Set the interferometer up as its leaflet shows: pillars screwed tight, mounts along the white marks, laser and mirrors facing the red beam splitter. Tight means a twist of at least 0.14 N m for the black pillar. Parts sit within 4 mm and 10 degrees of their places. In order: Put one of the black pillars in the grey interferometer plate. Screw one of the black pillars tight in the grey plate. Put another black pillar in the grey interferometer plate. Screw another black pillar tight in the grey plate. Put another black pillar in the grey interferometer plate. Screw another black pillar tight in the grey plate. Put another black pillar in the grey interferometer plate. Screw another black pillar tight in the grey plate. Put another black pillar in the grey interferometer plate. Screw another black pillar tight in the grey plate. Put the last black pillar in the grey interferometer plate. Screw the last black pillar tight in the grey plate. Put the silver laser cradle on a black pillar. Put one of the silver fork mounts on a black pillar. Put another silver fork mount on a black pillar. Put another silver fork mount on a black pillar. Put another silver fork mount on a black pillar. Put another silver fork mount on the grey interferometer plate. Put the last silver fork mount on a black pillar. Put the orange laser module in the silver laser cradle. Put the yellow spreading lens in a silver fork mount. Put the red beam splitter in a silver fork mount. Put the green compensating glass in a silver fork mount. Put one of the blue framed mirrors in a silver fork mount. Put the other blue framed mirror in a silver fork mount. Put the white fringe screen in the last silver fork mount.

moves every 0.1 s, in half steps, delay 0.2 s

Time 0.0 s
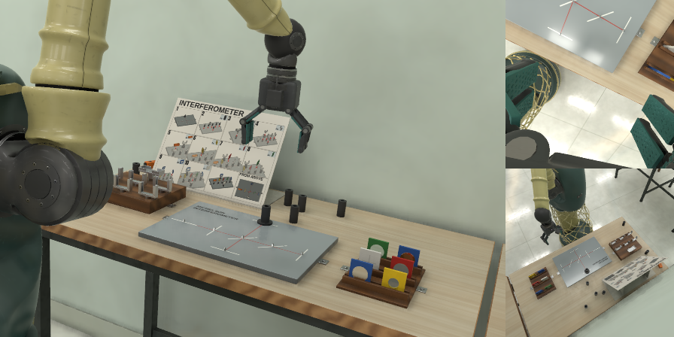C516 R518574558500600500596500473112e436447502

hold
R500496500
R500488500e500490500
R498478501e500476500
R497468499e501466502
R497460499e500460500
R500452500e497458497
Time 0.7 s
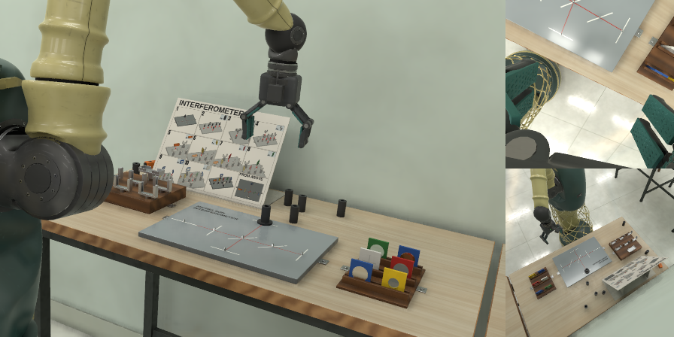C516 R518569558500600500596500473112e435443502

R500450500e496460495
R500454500e497460497
R498458501e500460500
R498460501e500460500
R500462500e501460502
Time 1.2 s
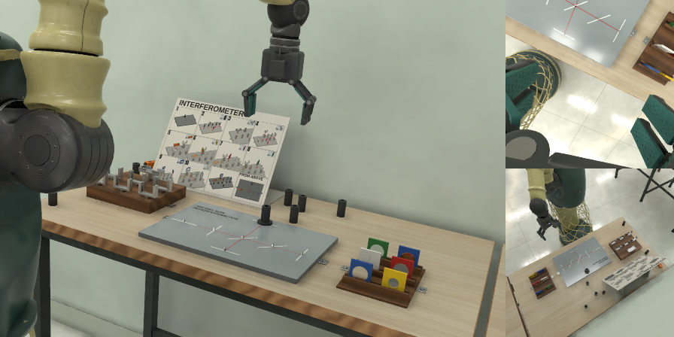C516 R518558558500600500596500472112e435434501

R500460500e501460502
R500458500e500460500
R498460501e500460500
R498460501e500460500
R500462500e500460500
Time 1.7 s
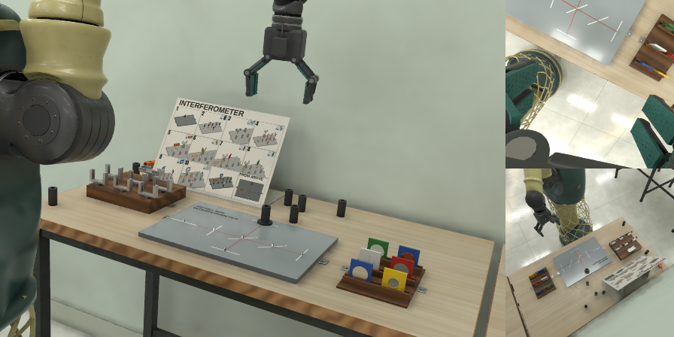C516 R518545558500600500596500473112e435420501

R500460500e500460500
R500460500e500460500
R498460501e500460500
R497460499e500460500
R499458498e500460500
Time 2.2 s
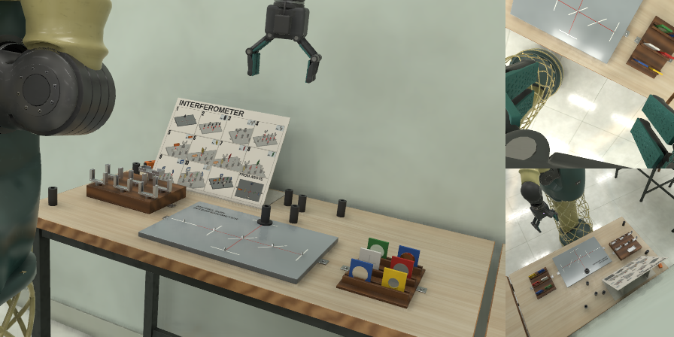C516 R518534558500600500596500472112e435409501

R500460500e500460500
R498462501e500460500
R498466501e503460503
R500474500e506462506
R500486500e506478504
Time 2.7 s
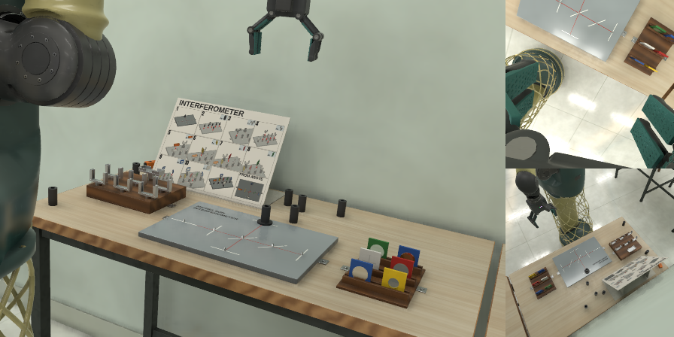C516 R518524558500600500596500473112e435398501

hold
hold
hold
hold
hold
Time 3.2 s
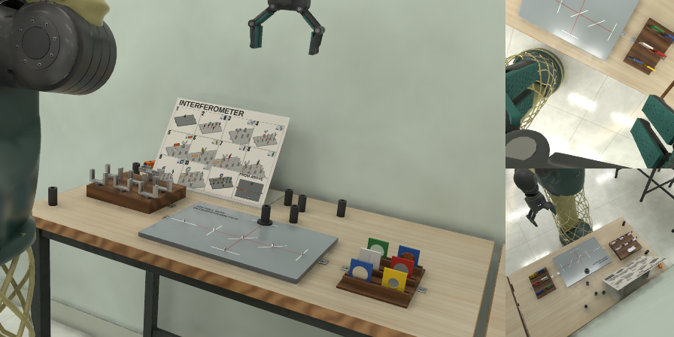C516 R518522558500600500596500473112e436395502

B503500500
B513500500
B528500500
B540500500
B545500500
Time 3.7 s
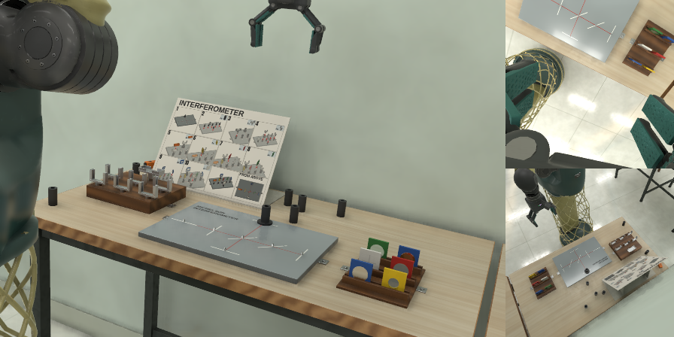C516 R519521562500600500596500473112e437395508

B543500500
B533500500
B518500500
hold
R495494491
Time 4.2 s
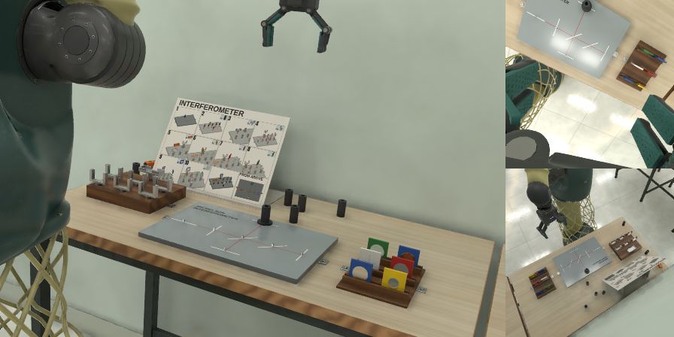C516 R525523583499600499596500473112e443395526

hold
hold
hold
hold
hold
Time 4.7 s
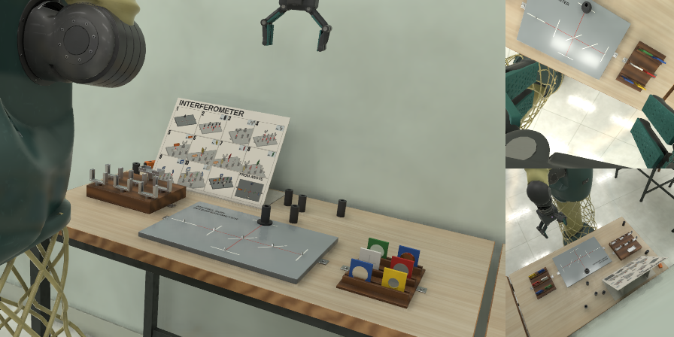C516 R525522582500600500596500473112e443395526

R505512509500496500460e502506525
R515530524500490500460e511514549
R525548542500484500460e536518555
R534562554500480500460
R542576559500476500483
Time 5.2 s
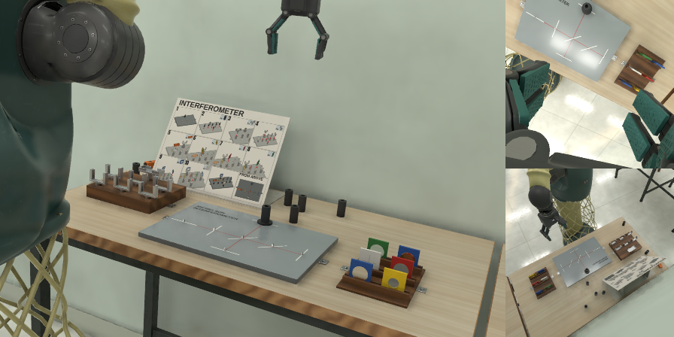C516 R527526585500600500597500478083e444397531

R547586566502472499500
R547592572501470497500
R546592575501470497500
R546590575502470499500
R547590572502470499500e584568564
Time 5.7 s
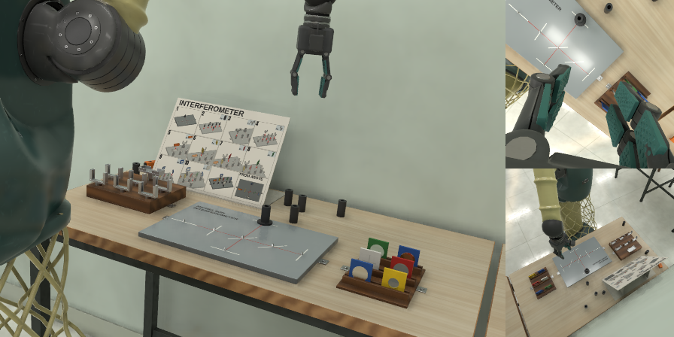C516 R540552605499600499600501505055e473410551

R549590572502470499500
R547592572502470499500
R548592574503470497500
R548590574503470497500
R548590574502470499500
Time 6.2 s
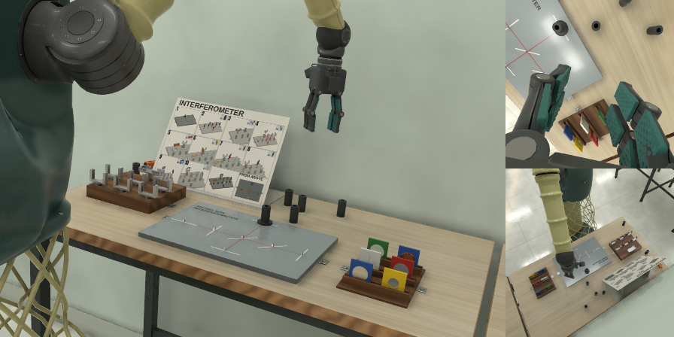C516 R553575623499600499595501531055e491426565

R547590572502470499500
R548592574504470499500e553600547
R546590575504470499500
R545590573501470497500
R544588571501472497500
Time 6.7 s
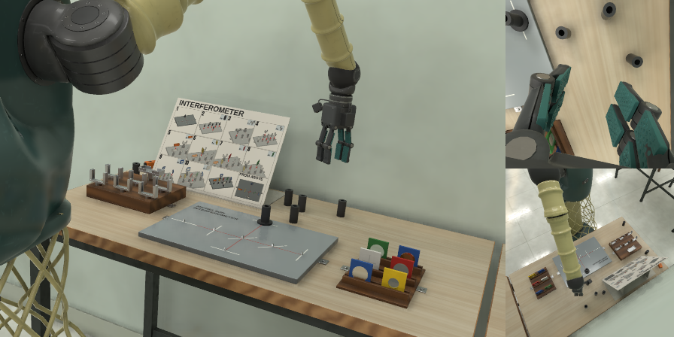C516 R568603645499600499581501559055e511459582

R540578564504474499500
R534564554504478499500
R524546538504484499500
R514528527504490499500
R505512515502494499500
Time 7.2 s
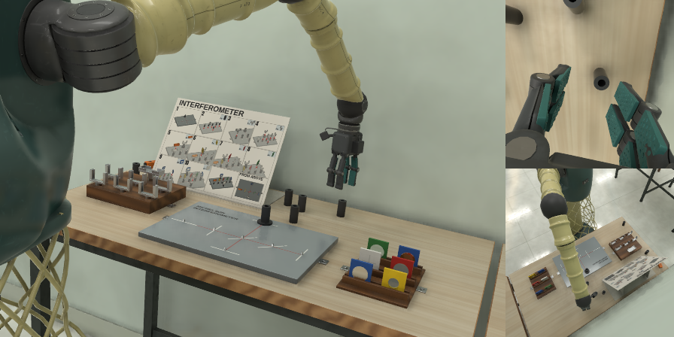C516 R578622659500600499567501574055e519483589

hold
R500498500
hold
hold
hold
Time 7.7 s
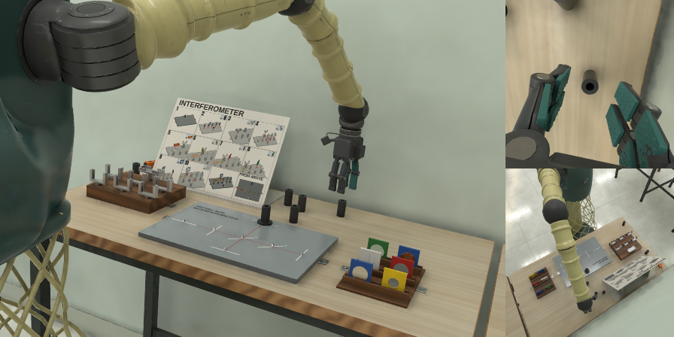C516 R579625662500600500564500577055e520490590

R498496501
R496496501
hold
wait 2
R502512499
R503526497
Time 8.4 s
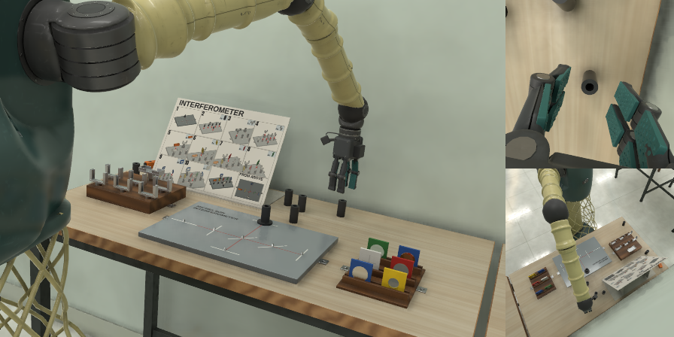C516 R579624662500600500564500577055e520490590

R503540497
R504544499
R501546497
R500542500
R500536500
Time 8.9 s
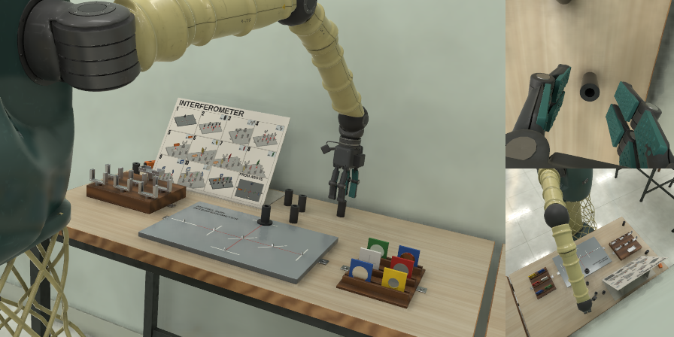C516 R580634662500600500564501577055e522498591

R500526500
R497514499
hold
hold
hold
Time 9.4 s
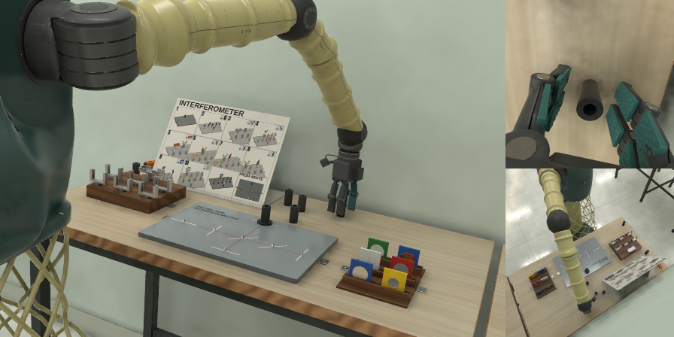C516 R580641661500600500564500577055e522504592

hold
R500500500500500500460
R500498500500500500460
R497498499500500500460
R497498499499500498463
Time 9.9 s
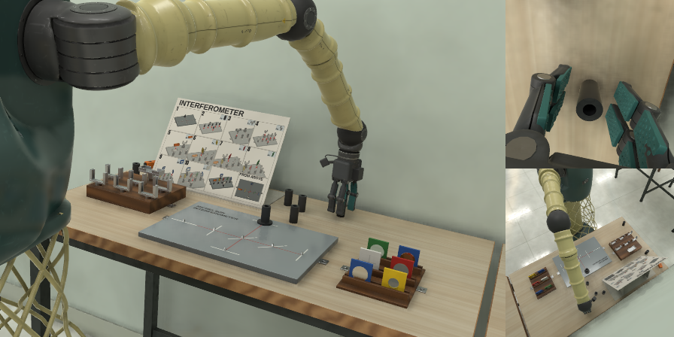C516 R581641661500600500564500577037e522504592

hold
hold
R500490500
R500474500
R492458490500496500500
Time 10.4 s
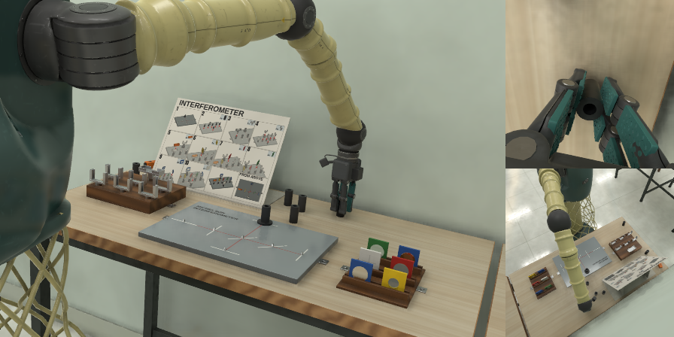C516 R580641661500600500564500577021e522504592

R480448473500488500500
R464450451500478500500e498414475
R450462431500470500500e499410468
R440476415498462501500e505414460
R435486406498458501500e507422455
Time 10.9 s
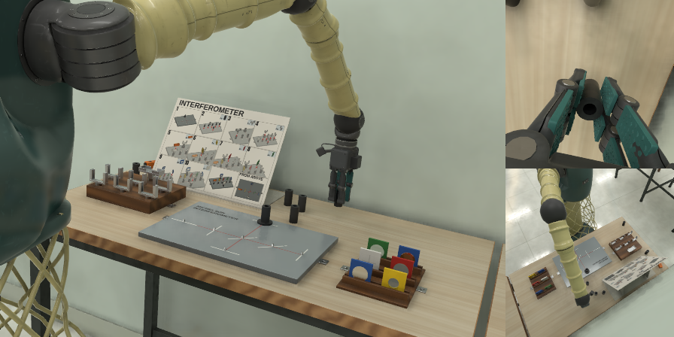C516 R575630654501600501554499584021e522489588

R434490403498456501500e507430455
R433490401496456501500e505436456
R432488403496454501500e504442456
R430490404498454501500e500446460
R431490401499456503500e497450463
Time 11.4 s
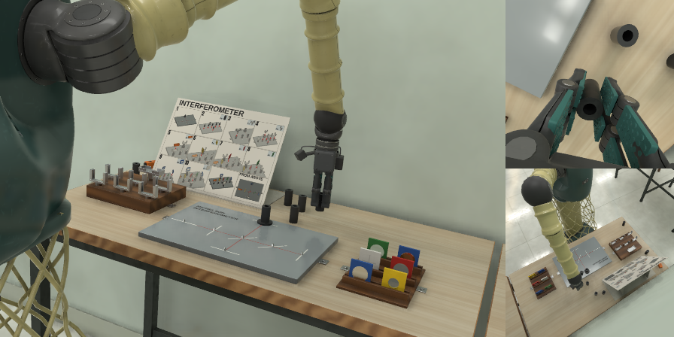C516 R555626626501600500512499599021e523464574

R431490401499456503500e494454466
R432490403498456501500e490458472
R432488405497456499500
R439490413498460501500
R447492428498466501500
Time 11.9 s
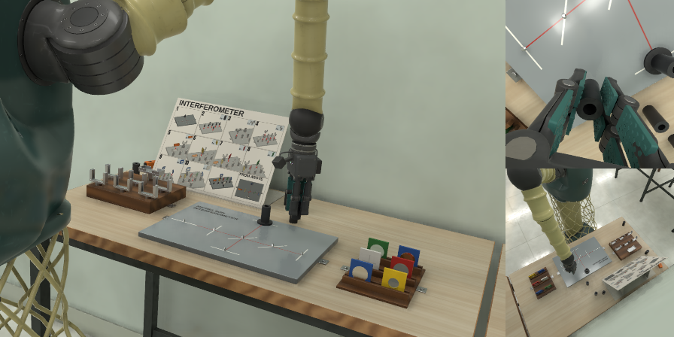C516 R538624602501600501474499597021e521453566

R458494443498474501500
R473496459498482501500
R483498476498488501500
hold
hold
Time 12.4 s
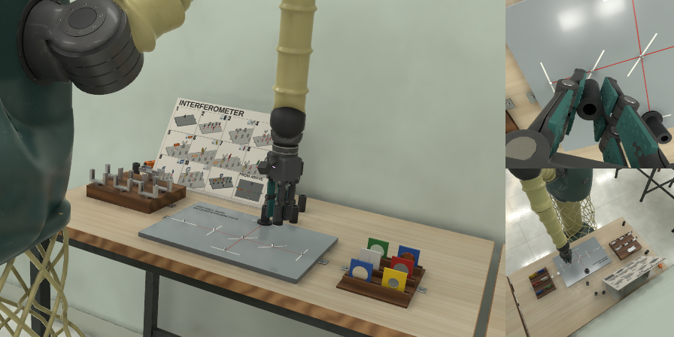C516 R526622585500600501449500586021e516445565

hold
hold
R497504499500486500500
R496510501500472500500
R497516503500460500500
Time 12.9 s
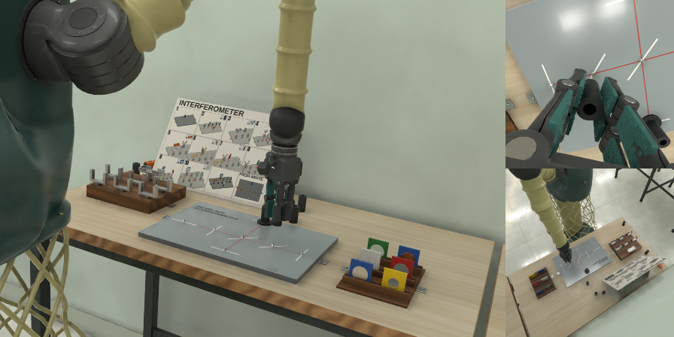C516 R526622585500600500445500584021e516446565

R497520503500452500500
R497520503500448500500
R497522503500448500500
R497528503500458500500
R496534501500470500500
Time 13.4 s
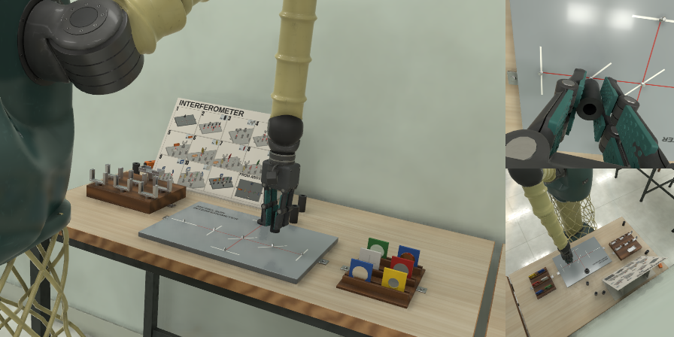C516 R525627586500600500417500555021e518450567

R496532501500484500500
R498524501
R500518500
R500516500502508499500
R498510501502546499500
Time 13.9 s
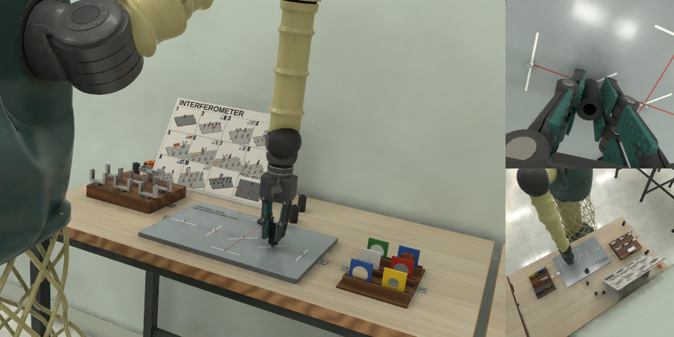C516 R525636586500600500408500538021e519458574

R498506501500586500500
R498506501500604500500
R498506501500610500500
R498506501500610500500
R498506501502610499500
